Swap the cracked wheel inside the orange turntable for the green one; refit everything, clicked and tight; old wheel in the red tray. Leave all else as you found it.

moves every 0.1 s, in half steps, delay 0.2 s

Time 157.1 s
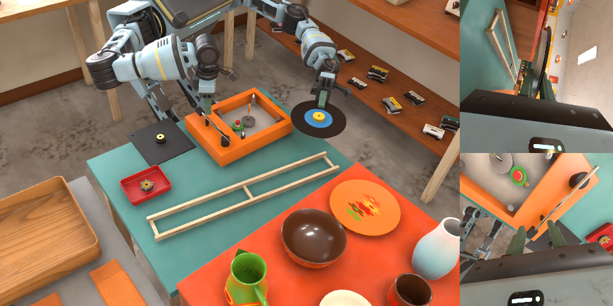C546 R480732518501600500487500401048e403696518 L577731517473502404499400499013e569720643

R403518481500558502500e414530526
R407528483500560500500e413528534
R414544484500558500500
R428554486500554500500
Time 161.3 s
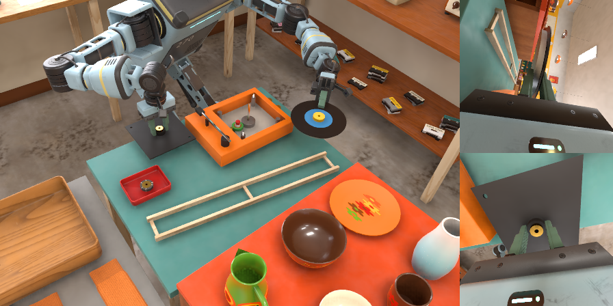C546 R445749512500600500418500443035e372708530 L577731517473502404499400499013e569720643

R500456502500498500500
R504454502500494500500
R515450504500482500500
R531448508500470500500
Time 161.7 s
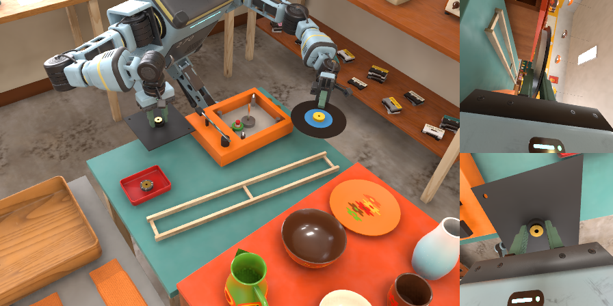C546 R445740512500600499418500442035e374706529 L577731517473502404499400499013e569720643

R556450516500458500500e555468473
R579456521500450500500e573462467
R592466526500448500500e583458470
R598476527500448500500e590462474
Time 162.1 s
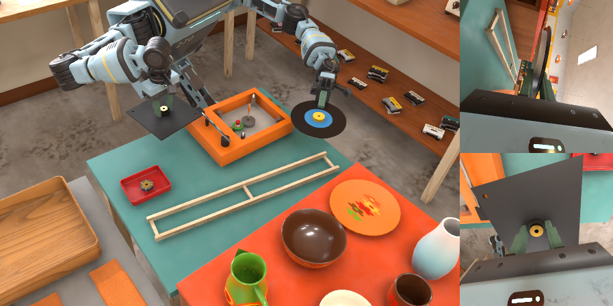C546 R455729514500600500436500423035e386700523 L577731517473502404499400499013e569720643

R600482527500448500500
R602490529500448500500
R600496529500448498500
R602498529500448498500
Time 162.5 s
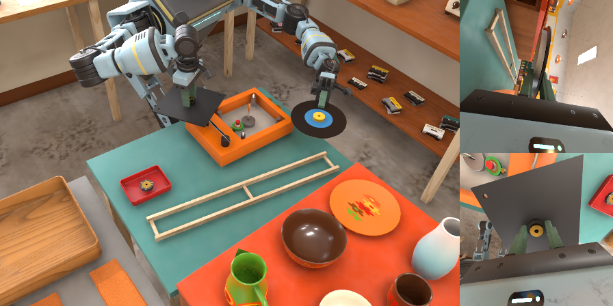C546 R476724519500600500471500404035e407693518 L577731517473501404499400499013e569720643

R600502527500448498500
R600506527500448498500e597488507
R594512525500448500500e592492512
R585516524500450500500e582496515
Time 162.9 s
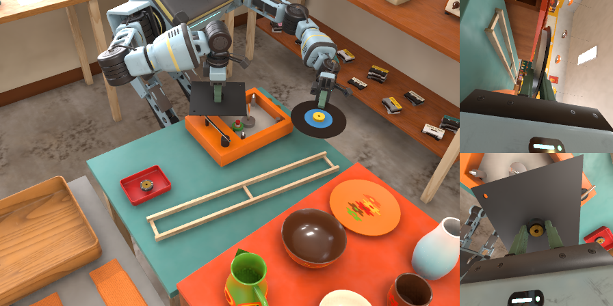C546 R498724525500600500511500401035e428691518 L577731517473502404499400499013e569720643

R571520520500454498500e566506513
R554522514500460498500
R531524508500472498500
R513524505500482498500
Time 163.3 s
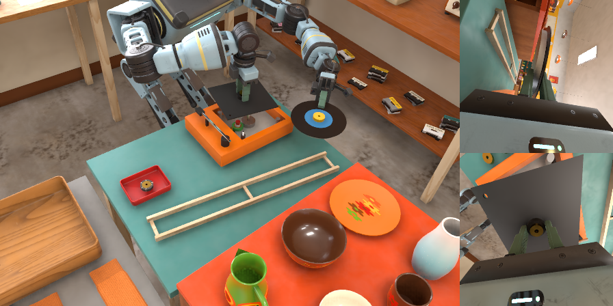C546 R516728530500600500546500411035e443692521 L577731517473502404499400499013e569719643

R504512502500490500500
hold
hold
hold
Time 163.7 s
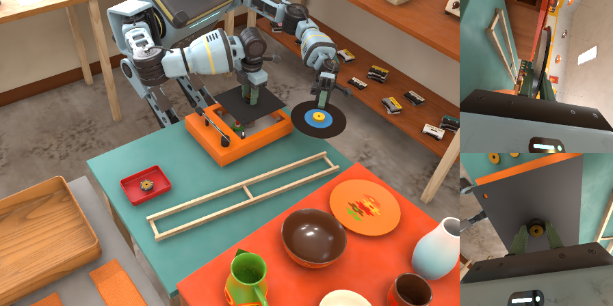C546 R519732530500600500556500417035e445693521 L577731517473502404499400499013e569720643

hold
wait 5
R498502500
R500506500500502500500
R500508500
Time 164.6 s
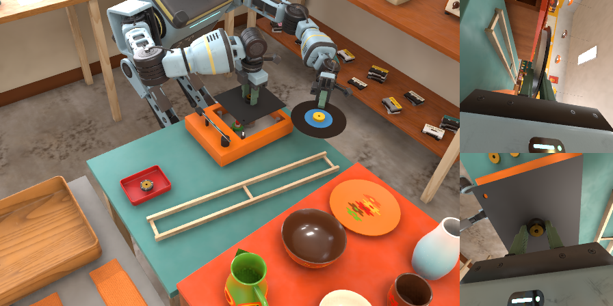C546 R519733530500600500556500417035e445693521 L577731517473502404499400499013e569720643

R500508502
R498510502
R500510500
R500510502
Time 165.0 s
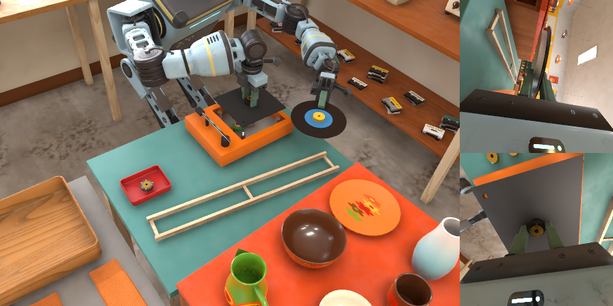C546 R519735530500600500556500417035e445694520 L577731517473502404499400499013e569720643

R498510502
R498510500
R498510500500500500500
R498510502
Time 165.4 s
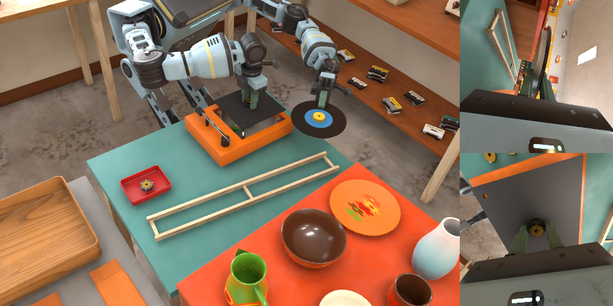C546 R519737530500600500556500417035e444696520 L577731517473502404499400499013e569720643

R498510502
R498508502
R500508502
R500510500
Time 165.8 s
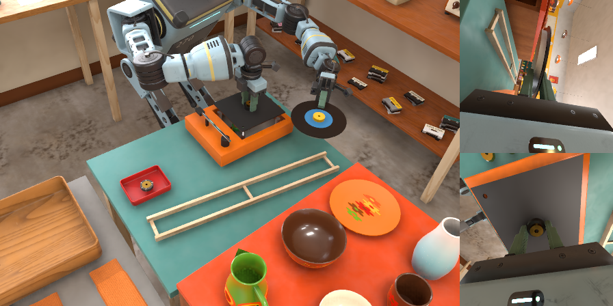C546 R519740530500600500556500417035e444697520 L577731517473502404499400499013e569720643

R500510500
R498510500
R498510500
R500510500
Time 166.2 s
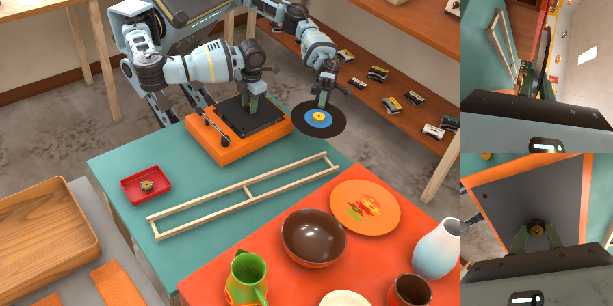C546 R519742530500600500556500417035e444698520 L577731517473502404499400499013e569720643

R500510500
R500510502
R498510502
R498510502
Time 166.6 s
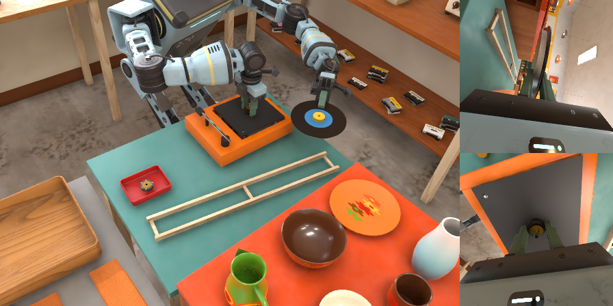C546 R519745530500600500556500417035e444699519 L577731517473502404499400499013e569720643

R498510500
R498508502
hold
hold
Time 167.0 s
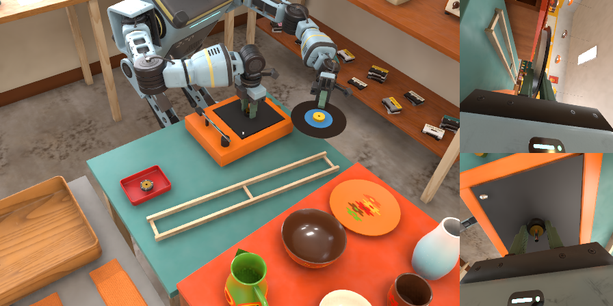C546 R519747530501600500556500417035e444701519 L577731517473502404499400499013e569720643

R500498500500500500500
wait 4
R498500502500500500512
hold
hold
hold
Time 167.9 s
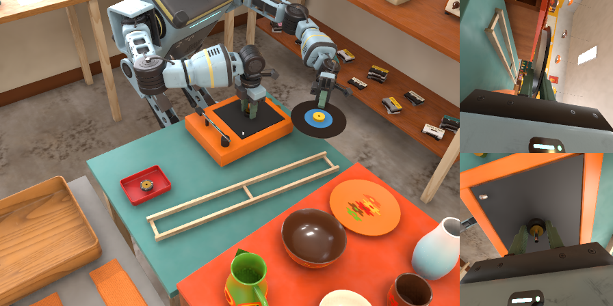C546 R519747530501600500556500417043e444701519 L577731517473502404499400499013e569720643

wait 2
R500498500
R500490500
R500472500
R502456504500498500500
R509450509500490500500
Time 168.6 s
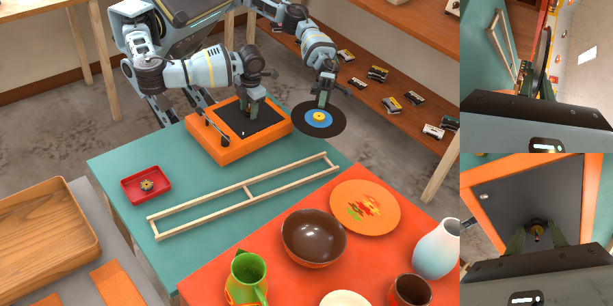C546 R519746530500600500556500417047e444700519 L577731517473502404499400499013e569720643

R525456521500480500496
R547470543500468500500
R563484557500462500500
R572498564500460500500
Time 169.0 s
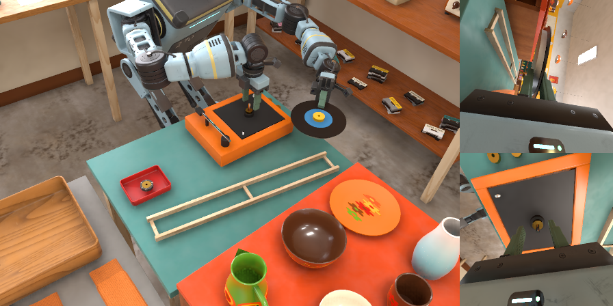C546 R522737532501600500562500422044e447696521 L577731517473502404499400499013e569720643

R572512564500460500497
R570524564500460500500
R563534555500462498500
R547544541500468498500
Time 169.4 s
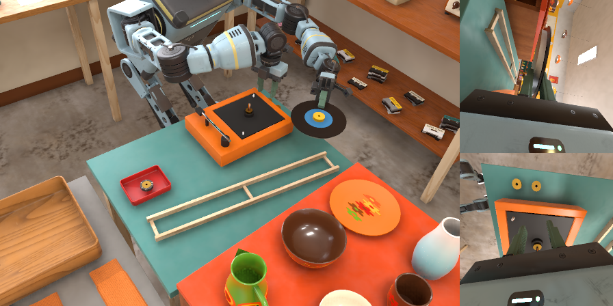C546 R539737547500600501585501447040e467696531 L577731517473502404499400499013e569720643

R527546525500478498500
R511546511500488498500
R502536504
R500520500500500500500
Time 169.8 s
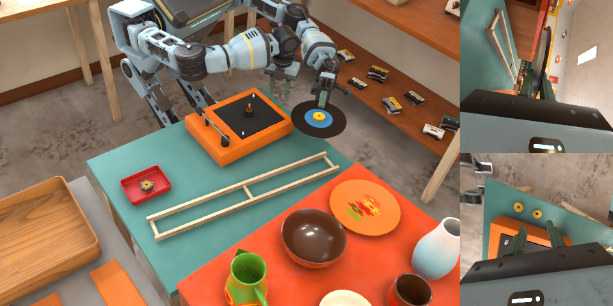C546 R547745555500600501594500465040e474700536 L577731517473502404499400499013e569720643

hold
hold
hold
hold
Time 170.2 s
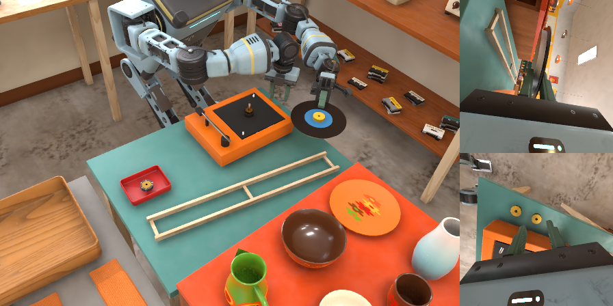C546 R548750555500600501594500467040e474703535 L577731517473502404499400499013e569720643

R498518500e500504498
R500538500e496512496
R500546500
R500544500
R498534500
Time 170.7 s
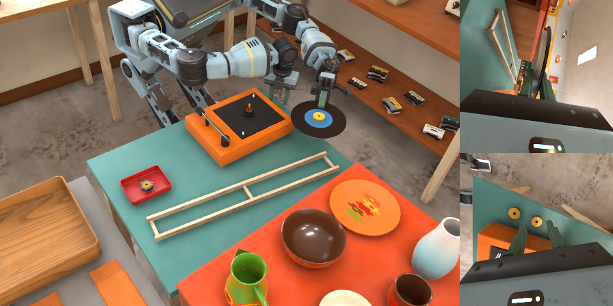C546 R548756555500600501594500466040e474705535 L577731517473501404499400499013e569719643

R500522500
R500512502
hold
hold
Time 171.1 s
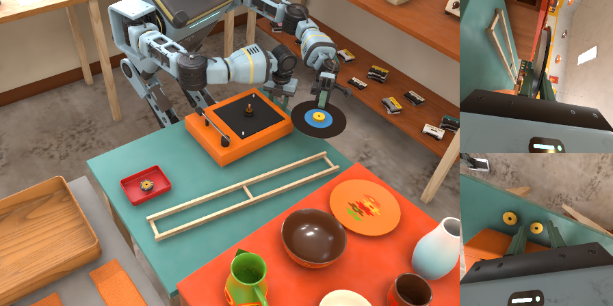C546 R548762555500600501594500466040e474708535 L577731517473502404499400499013e569720643

R498498500500500500460
hold
hold
hold
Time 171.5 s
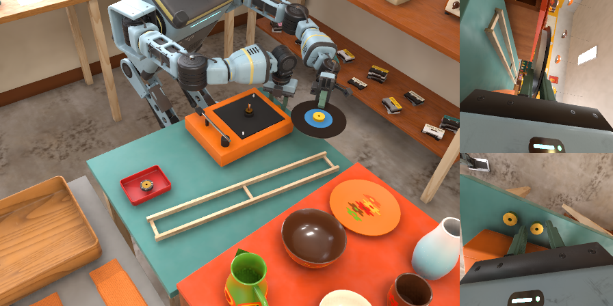C546 R548762555500600501594500466031e474708535 L577731517473502404499400499013e569720643

hold
R500500500
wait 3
R500478502
R500454502
R500442500
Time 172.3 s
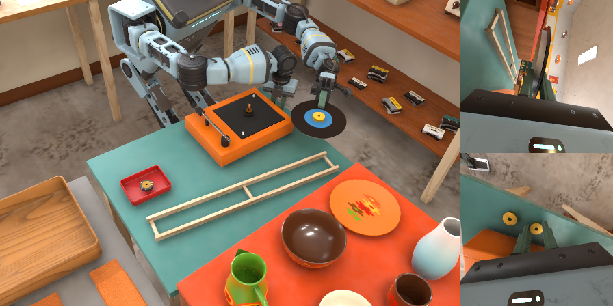C546 R548762555500600501594500466023e474708535 L577731517473502404499400499013e569720643

R500444500500498500500
R498446500500484500500
R492452501500468500500
R480454500500440500500
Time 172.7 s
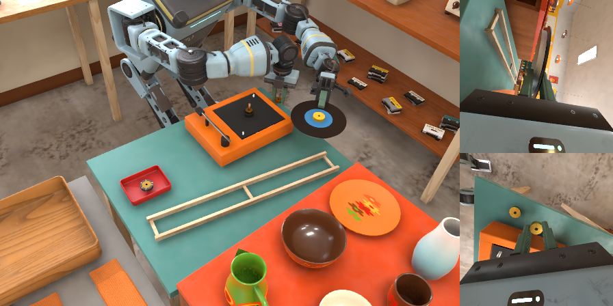C546 R548751555500600501594500467023e474702535 L577731517473502404499400499013e569720643

R468456500500416500500
R462462500500408500500
R458466499500404500500
R456470501500404500500
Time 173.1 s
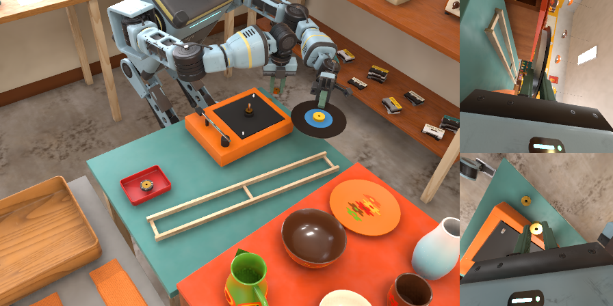C546 R543740555500600501598500518023e469698533 L577731517473502404499400499013e569720643

R456474501500404500500
R456480501500404500500e470492483
R458484501500406500500e464474484
R462492500498408500500e468482486
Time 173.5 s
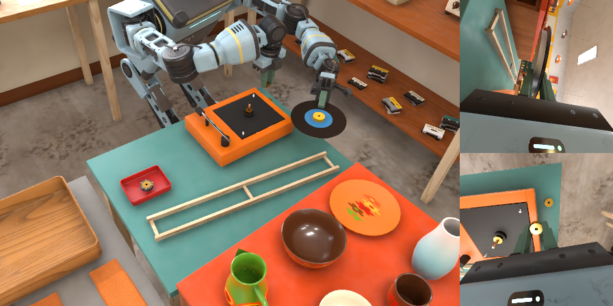C546 R534734555500600501568500573023e464697529 L577731517473502404499400499013e569720643

R470502499500416500500e474498487
R482512500500440500500e489512491
R492516501500466500500e493510495
R498512502500484500500e500508498
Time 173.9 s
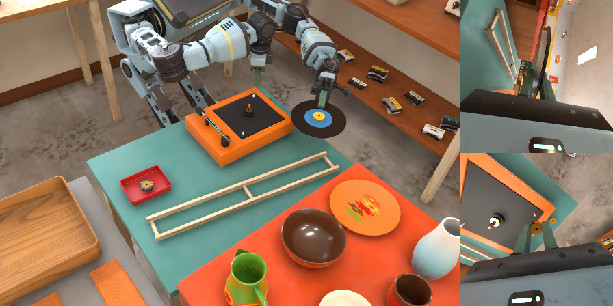C546 R526733555500600500506500600023e457694526 L577731517473501404499400499013e569720643

Re500500500
hold
hold
hold
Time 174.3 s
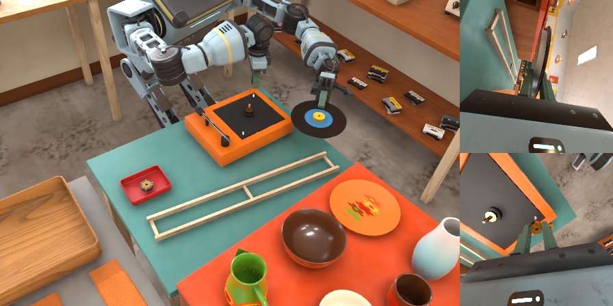C546 R525735555500600500490500599023e457696525 L577731517473502404499400499013e569719643

hold
R498502500
R498514498
R498528498
R500532498
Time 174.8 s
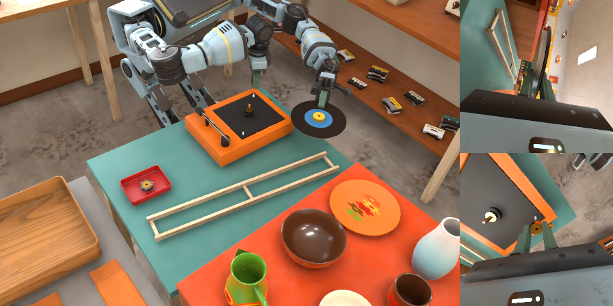C546 R525736555500600500490500599023e456696525 L577731517473502404499400499013e568720643

R500528500
R498522500
R498516500
R500512500
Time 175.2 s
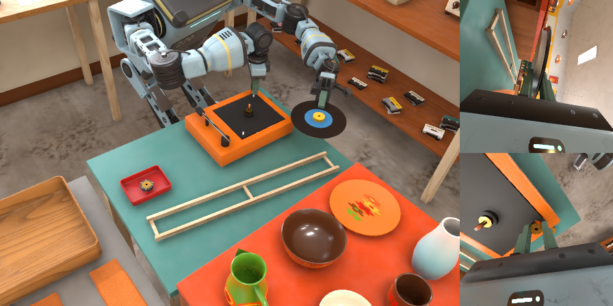C546 R525743555500600500490500599023e456700524 L577731517473502404499400499013e568719643

R500512500
R500512500
R500512500
hold
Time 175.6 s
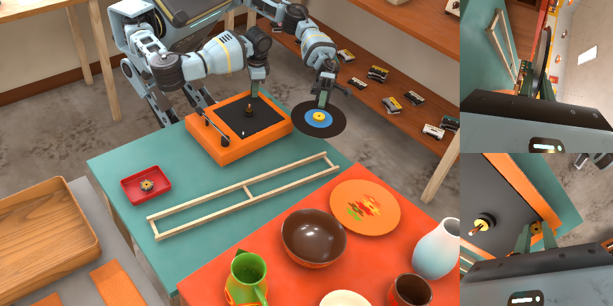C546 R525745555500600500490500599023e456701524 L577731517473502404499400499013e568719643

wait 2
R498502500
R498502500500518500500
R498502502500560502500
R500502502500596502500
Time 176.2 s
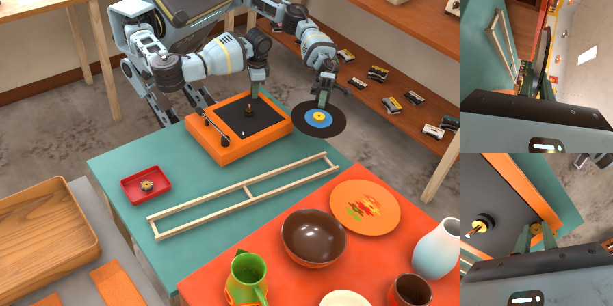C546 R525746555500600500490500600023e456701524 L577731517473502404499400499013e568719643

R500502502500610500500
R500502502500612500500e498488500
R500502504502612500500
R500502504502612500500
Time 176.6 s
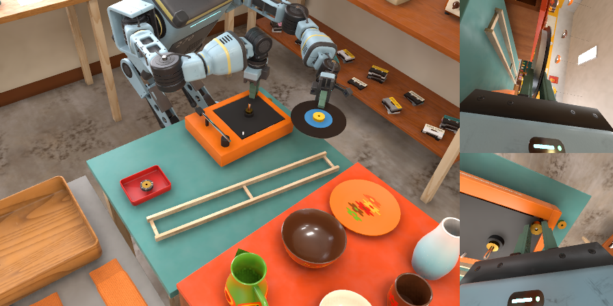C546 R525746555500600500558500582022e456700524 L577731517473502404499400499013e568720643

R502502504502612500500
R502502504502612500500e498490500
R502502504502612500500
R502502504500612500500
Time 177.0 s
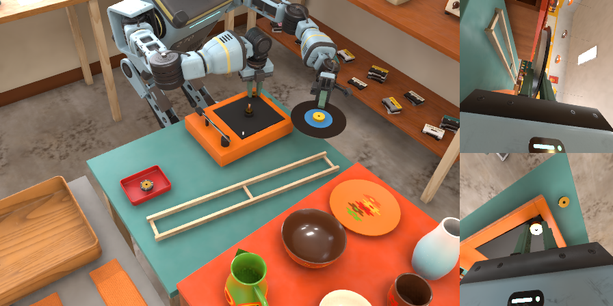C546 R525746555500600500598500522022e455699524 L577731517473502404499400499013e569720643

R502502504500612500500
R504502502502612500500e498488502
R504502502502612500500
R504502502500612500500
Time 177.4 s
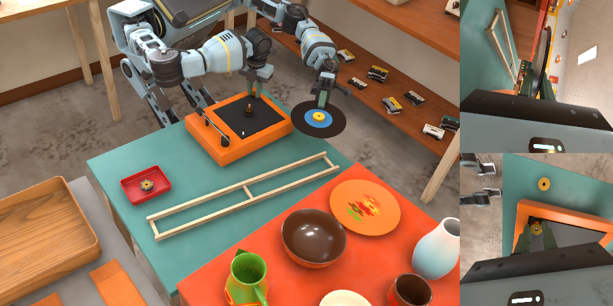C546 R525746555500600500582500442022e455697524 L577731517473502404499400499013e569720643

R504502502500612500500
R504502502500612500500
R504502500500614498500e498486502
R504502500500614498500
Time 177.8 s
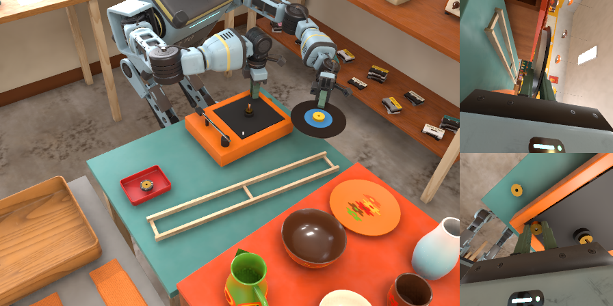C546 R525746555500600500513500401022e455695524 L577731517473502404499400499013e569720643

R504502500500612498500
R504502500500612498500e498488502
R504502500500612500500
R502502498500612500500
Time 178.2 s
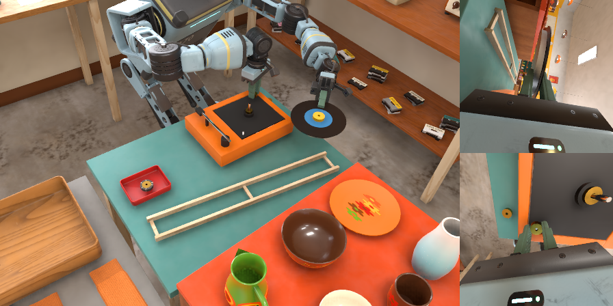C546 R525746555500600499427499432022e455692525 L577731517473502404499400499013e569720643

R502502498500612498500e498482504
R502502498500614500500
R502502500500612500500
R502502500500594500510
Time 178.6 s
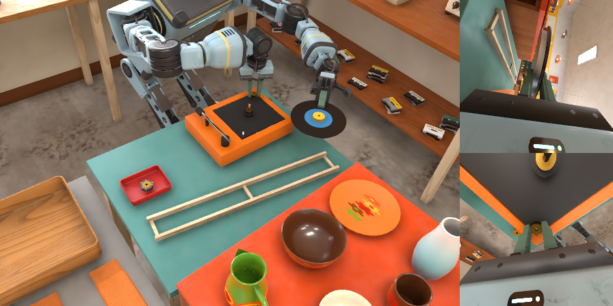C546 R525746555499600500400499509022e455688526 L577731517473501404499400499013e569720643

R502502500500552500509
hold
hold
hold
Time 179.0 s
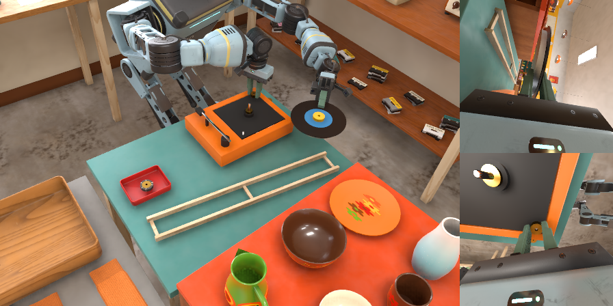C546 R525746555499600500418499558022e454687526 L577731517473502404499400499013e569720643

R500502500500502500500
R498498500500484498500
R498498500500440498500
R500500500498404500500e500506498
